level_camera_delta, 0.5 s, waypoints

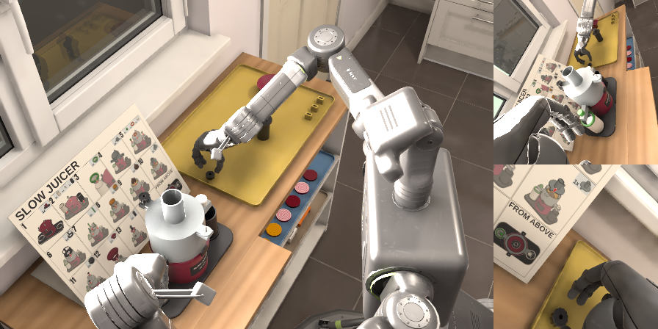R -100 1102 1003, 0 100 0, -86 0 51, 34, tips 15 22 124, 24 71 126, 6 72 125, -10 40 66, -21 39 60. L -145 804 430, 0 100 0, 7 0 -100, 32, tips 15 -23 124, 24 -70 125, 6 -70 125, -10 -40 66, -22 -39 59. Base. Camera 1957, 0 74 68, 100 0 0

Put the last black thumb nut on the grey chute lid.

R500534499500500501507t500496500i500504500m500504500r500500500l500500500 L500500500500500500501t500500500i500500500r500500500l501500499 B500500500
